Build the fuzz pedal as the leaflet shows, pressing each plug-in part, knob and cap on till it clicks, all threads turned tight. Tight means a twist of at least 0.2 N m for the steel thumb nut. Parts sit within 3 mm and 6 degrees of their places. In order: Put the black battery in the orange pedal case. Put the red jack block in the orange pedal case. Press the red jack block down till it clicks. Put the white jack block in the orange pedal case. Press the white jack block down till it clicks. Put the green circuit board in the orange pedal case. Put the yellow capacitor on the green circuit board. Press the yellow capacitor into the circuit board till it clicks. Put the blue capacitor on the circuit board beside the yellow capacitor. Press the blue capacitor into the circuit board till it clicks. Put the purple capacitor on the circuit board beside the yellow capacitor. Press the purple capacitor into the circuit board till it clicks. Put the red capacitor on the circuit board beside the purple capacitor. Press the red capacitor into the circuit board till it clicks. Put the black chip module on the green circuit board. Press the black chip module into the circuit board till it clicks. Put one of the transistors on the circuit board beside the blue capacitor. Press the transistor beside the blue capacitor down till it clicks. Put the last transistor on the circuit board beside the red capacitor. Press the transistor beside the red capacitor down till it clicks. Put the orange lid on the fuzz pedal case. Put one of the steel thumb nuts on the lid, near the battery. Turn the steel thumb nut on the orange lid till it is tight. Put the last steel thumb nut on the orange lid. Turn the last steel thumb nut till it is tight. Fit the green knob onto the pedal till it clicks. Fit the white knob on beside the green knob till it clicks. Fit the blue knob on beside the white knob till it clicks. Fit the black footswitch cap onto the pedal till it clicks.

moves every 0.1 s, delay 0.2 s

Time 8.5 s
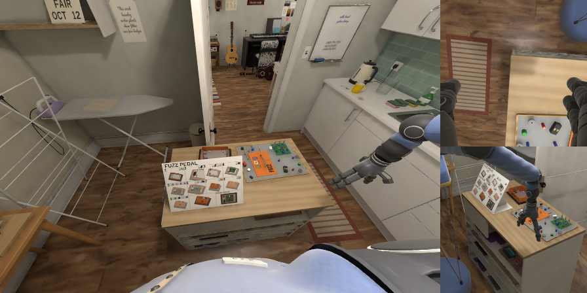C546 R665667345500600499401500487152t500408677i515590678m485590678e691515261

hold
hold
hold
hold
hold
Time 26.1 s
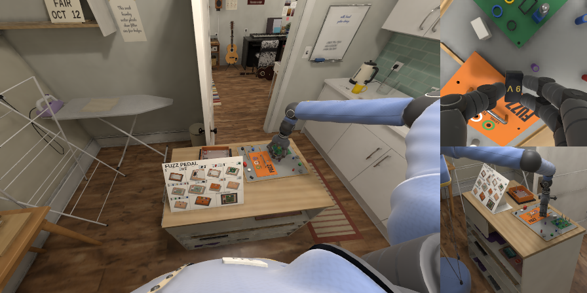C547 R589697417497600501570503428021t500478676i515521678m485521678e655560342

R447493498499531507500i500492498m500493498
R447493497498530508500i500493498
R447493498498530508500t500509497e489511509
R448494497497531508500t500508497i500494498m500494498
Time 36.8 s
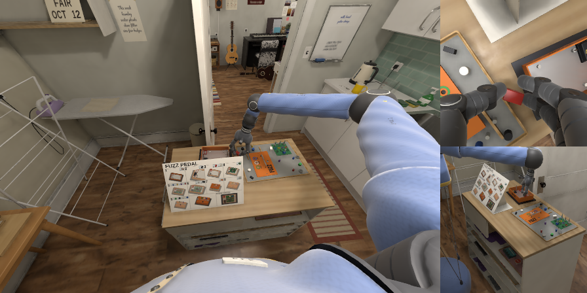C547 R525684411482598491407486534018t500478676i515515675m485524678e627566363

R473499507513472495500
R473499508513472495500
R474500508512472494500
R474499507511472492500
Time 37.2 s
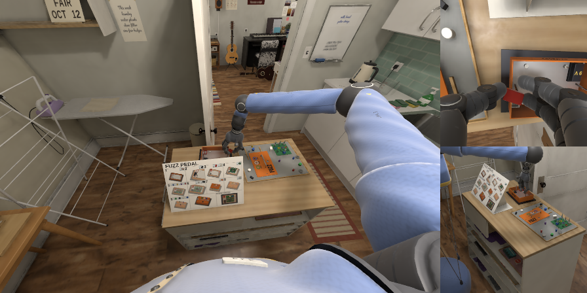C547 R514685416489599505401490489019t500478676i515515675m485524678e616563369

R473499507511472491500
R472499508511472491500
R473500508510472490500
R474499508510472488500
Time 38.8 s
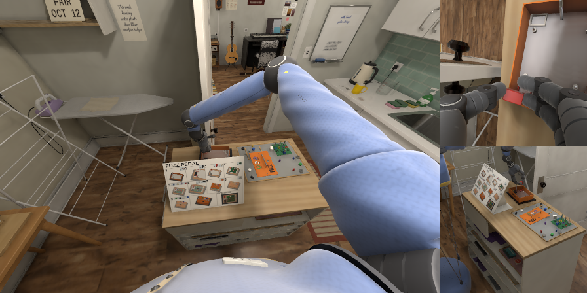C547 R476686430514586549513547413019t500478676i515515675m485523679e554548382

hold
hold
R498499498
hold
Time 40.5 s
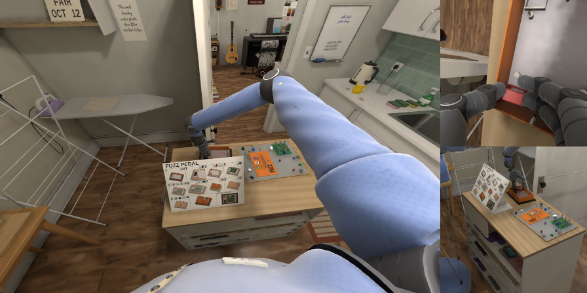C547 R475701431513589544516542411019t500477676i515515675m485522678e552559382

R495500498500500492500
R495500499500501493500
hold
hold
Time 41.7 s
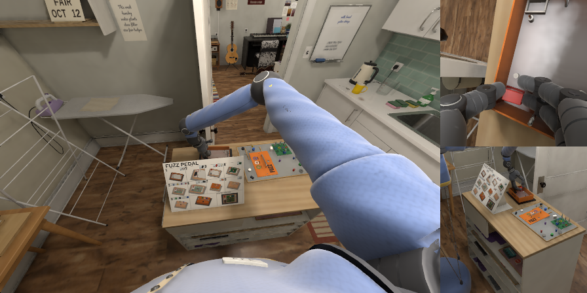C547 R475702431520587544520541411021t500476677i515515675m485524678e544560381

hold
R499497499t500498500m500499500
Rm500499500
R500497499
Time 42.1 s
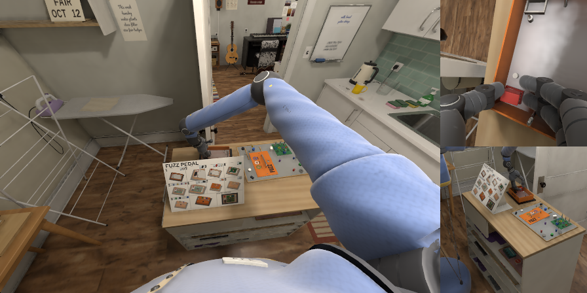C547 R475701431520587544520541411024t500475676i515518675m485525678e544560381

R500494499e498496500
R499482498
R499472498498498500500t500500501i500503501
R500477498490494502500i500505502
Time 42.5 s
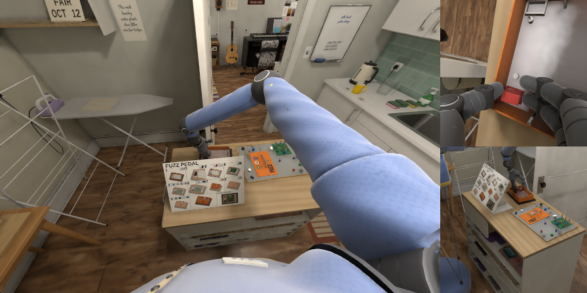C547 R475700431520587544520541411025t500473676i515518675m485524678e544557381

R500490498481489503500t500501500i500505502
R501495500477486505500i500504502m500501500
R500497500476484507500i500503501
R499498499478484508500
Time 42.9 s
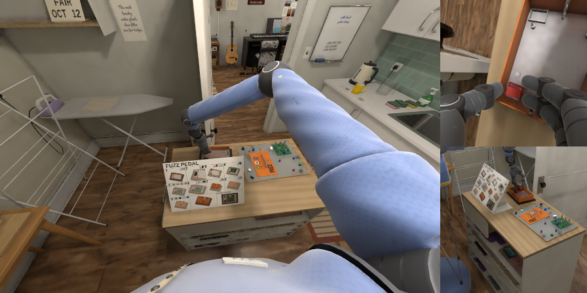C547 R475693430514595530530525408027t500474677i515522677m485524678e554552382

R500501498480486508500
R499509498487492505500
R499517499495497502500
R499515498
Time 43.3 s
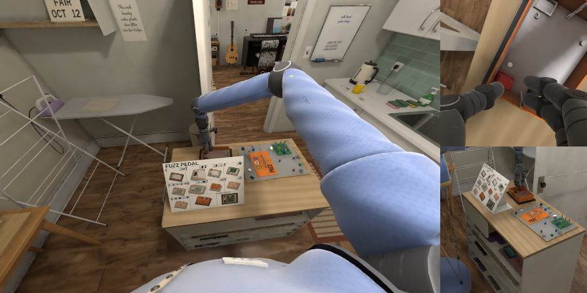C547 R475693429500600501548501412028t500474677i515524678m485525678e558554382

R500508499
R500502497e497502500
R500501494
R499501493
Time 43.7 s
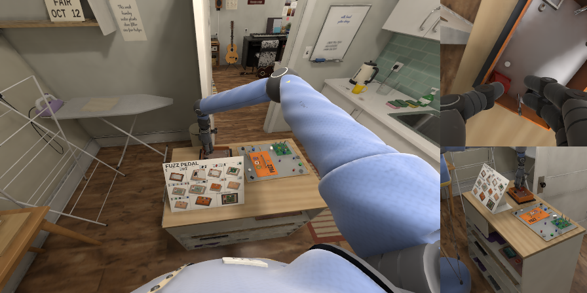C547 R475699429500600499549499413028t500474676i515524678m485525678e558558382

R499502493
R499502495t500499501
R499503497
hold
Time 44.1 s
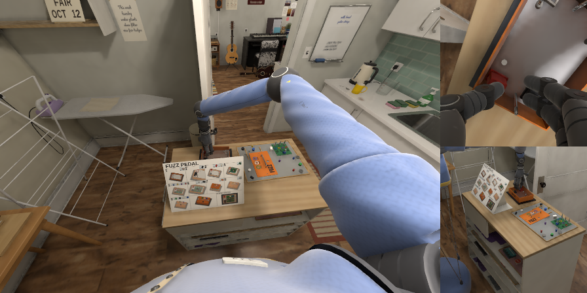C547 R475700427499600500549500413028t500474676i515524678m485525678e558557382

Rt500498501
hold
hold
R500500500
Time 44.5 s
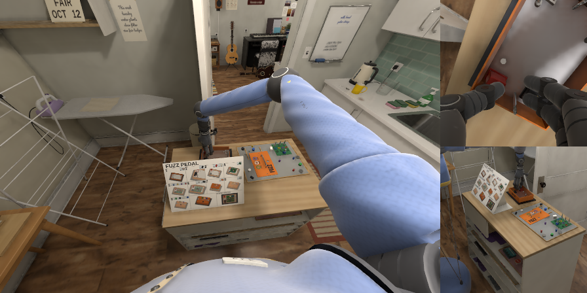C547 R474700427499600500549500413028t500475676i515524678m485525678e558558382

R500501501t500497501
R500506502
R499510502
R500510501t500494502
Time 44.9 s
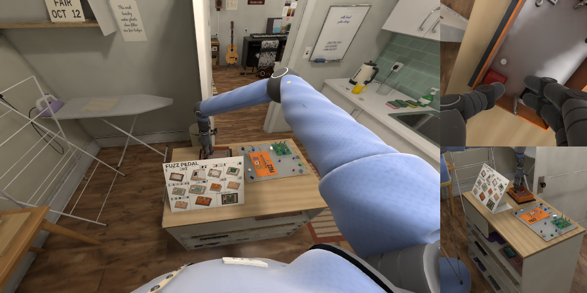C547 R474700427499600500549500413026t500476676i515524678m485525678e558558382

Rt500492503
Rt500490504
Rt500489504
R501505498t500488505
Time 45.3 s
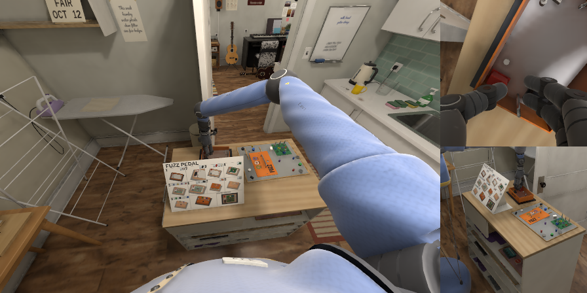C546 R474701429499600500549501413023t500479674i515524678m485525678e557559383

R502490498t500487505
R504473498499501499500t500484505i500503500m500502500
R514463500500504500500t500495501
R529465501501508500500t500503498i500502500
R543481502502511500500t500506498
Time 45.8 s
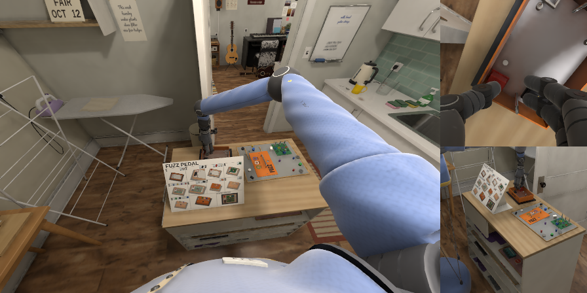C547 R475694427499600500548501412038t500465679i515526678m485526678e563552382

R551495504502513500500t500505498e543497496
R554502506502514501500
R554502507502514501500
R554503506502514501500
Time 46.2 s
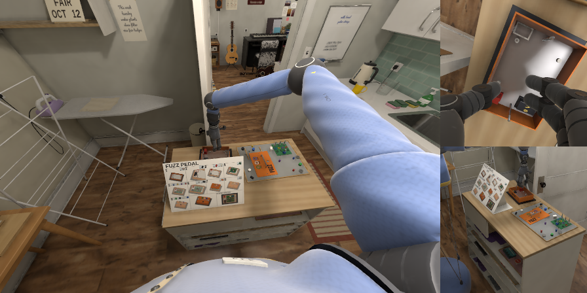C547 R495688430499600504532504405034t500471677i515527678m485527678e583549380

R554502505502514501500
R554502505502514501500
R554502505503514501500e541503486
R554502505503514501500e540503484
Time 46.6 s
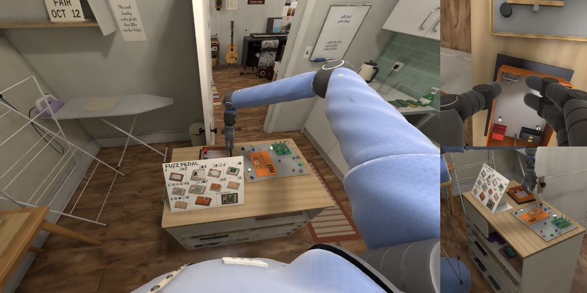C547 R519689433498600507511507401033t500471677i515527678m485527678e604551374

R554501506503514502500e541504482
R554502506502514502500e539507481
R554502506502514502500e537506480
R554502505503514502500e536506480
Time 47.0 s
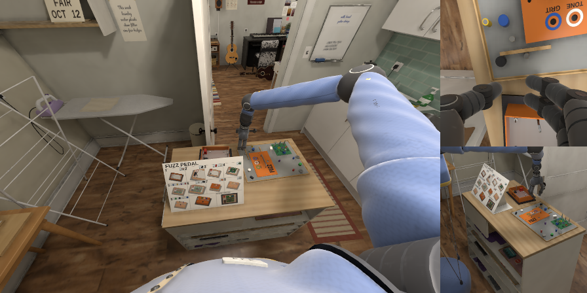C547 R542691437497599512490511401033t500471677i515527678m485527678e622552366

R554501505503514502500e535506478
R554502505503514503500e533507479
R554501506503514503500
R554502505503514503500
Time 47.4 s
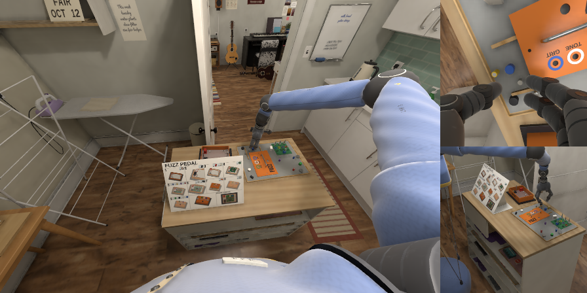C547 R566692440497599516468514406033t500471677i515527678m485527678e637553357

R552501506503513503500
R542507504502511502500
R529510503501508501500e508508492
R514508501501504501500e502506498
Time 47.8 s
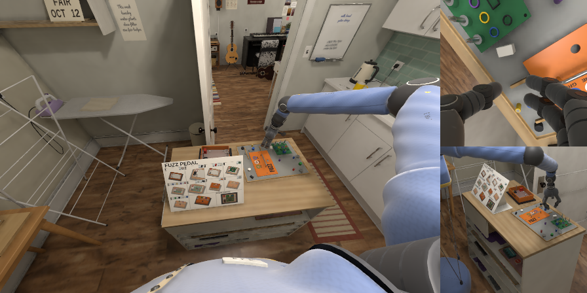C547 R586692443496598520451515414033t500471677i515527678m485527678e647554349

R504502500501501500500
hold
hold
hold
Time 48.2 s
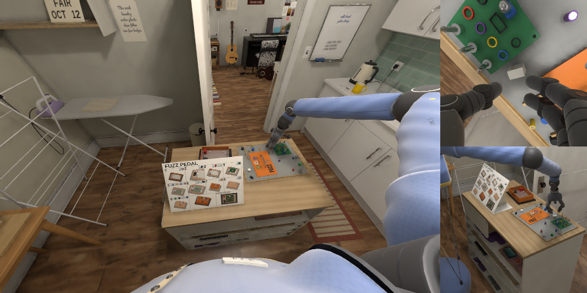C547 R595697444496598521445515418033t500471677i515527678m485527678e650557346

hold
R499497499
hold
hold
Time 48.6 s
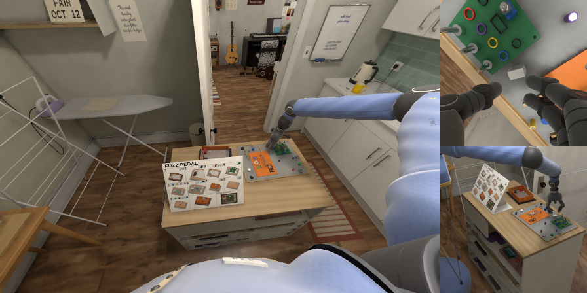C547 R595697444496598521445515418033t500471677i515527678m485527678e650557346

hold
R500508499500499500500
R500518499
R499520498500498500500
R498516498
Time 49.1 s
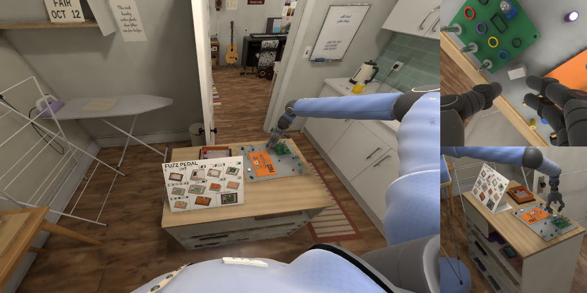C547 R595699445496598521446515417033t500471677i515527678m485527678e649559347

R498508498
R499501498
hold
Rt500504500i500496500m500495500
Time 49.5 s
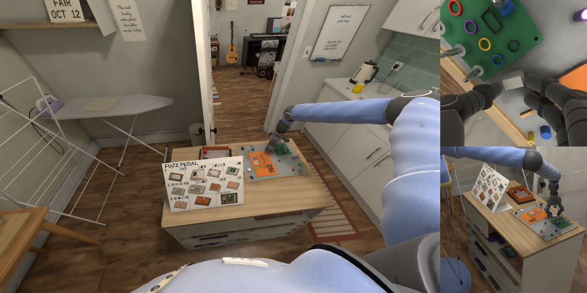C547 R594706444495598521447515417033t500471677i515527678m485527678e648561348

Rt500505500i500495500
Rt500505500i500495500m500495500
Rt500502500i500499500m500499500
Rt500503499i500498499m500498499
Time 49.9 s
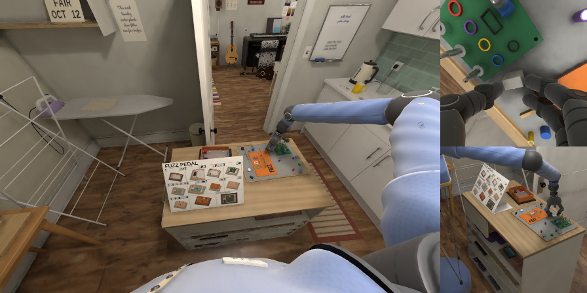C547 R595705444495598521447515417026t500475677i515524678m485523678e648561348

Rt500506498i500495498m500496498
Rt500508497i500493498m500494498
hold
Rt500507498i500492498
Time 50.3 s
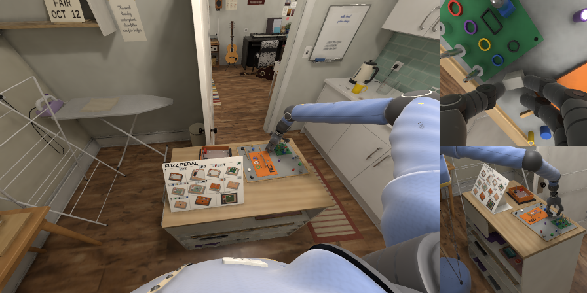C547 R595705444495598521447515417022t500477676i515523678m485519677e648561348

Ri500491498m500498500
hold
R498496499t500507498
R492485498501499499500
R483473496503498499500i500490497m500499500
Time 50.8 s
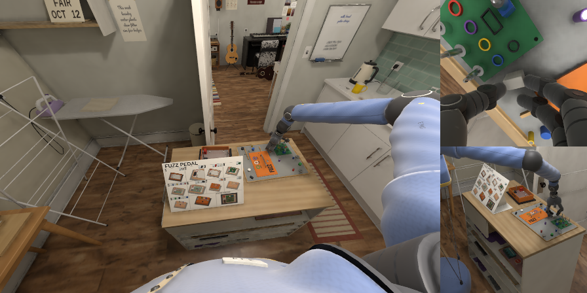C547 R595705444495598521447515417019t500478676i515524678m485516676e648561348

R467475494505497498500e496490504
R454484492506497496500e488494511
R446489491506496496500e481499516
R446491490506496496500e480502516
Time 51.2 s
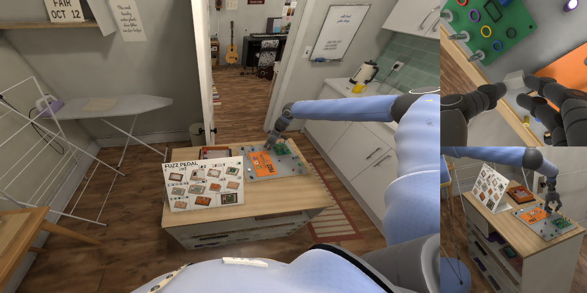C547 R584698443497596526450521416019t500478676i515524679m485515676e647558349

R446489492507496496500e477499518
R447491490507496496500e475500519
R447489491507496495500i500489497m500499500e472500521
R446489491507495495500e468500522
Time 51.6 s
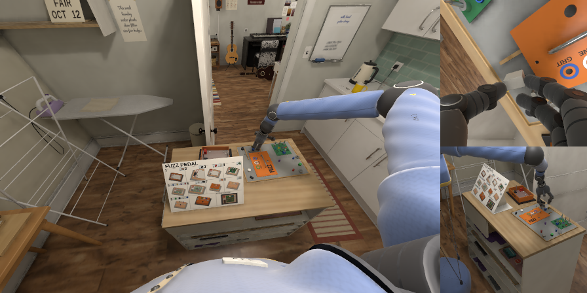C547 R562694439501594535457532416018t500478676i515524679m485515676e638556356

R445489491507495495500e463502522
R446490490507496495500e461501523
R447490491507497495500e456501523
R446490491507497495500e453502523
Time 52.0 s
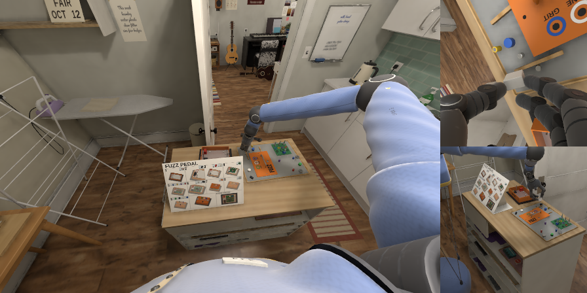C547 R542690436504590544464542417018t500478676i515524679m485514676e627556364

R446490491506496495500e450504520
R449491491506496495500e450502519
R459497492505497495500
R470504494504498497500
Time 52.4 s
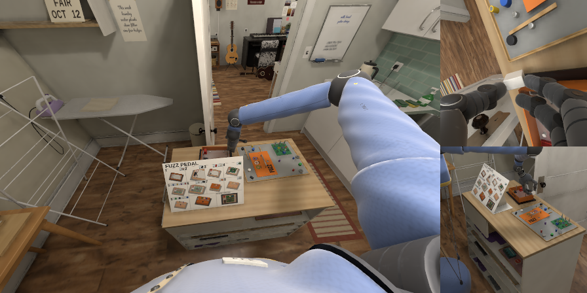C547 R516685432507584554473554420018t500478676i515524679m485514676e602556375

R485504497
R495500498501500499500
hold
hold
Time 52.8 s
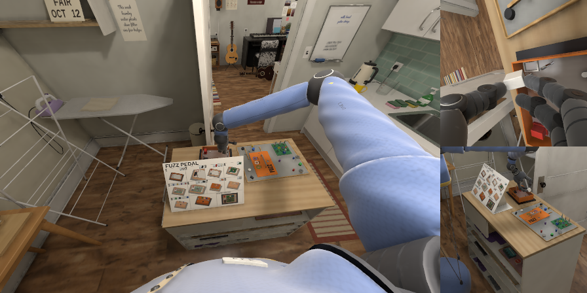C547 R507686430509581558477558422018t500478676i515524679m485514676e593558377

R500508500500501500500t500506499
R500518502501502500500
R501523502501503500500
R501521502t500506498i500491497m500501500
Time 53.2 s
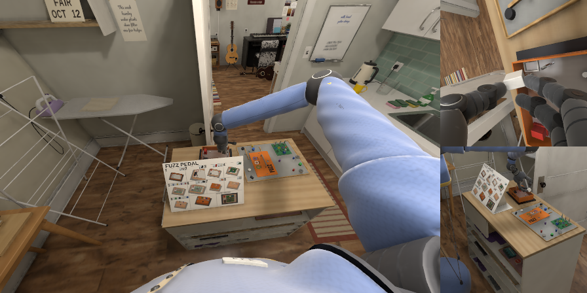C547 R507689431510581558476559423018t500478677i515524679m485514676e591561378

R501518501500502500500t500504498i500492497m500502500e495512500
R501515500500502500500t500503499i500493498m500503501e494510500
R499510499
R499507499t500505498i500491497m500501500
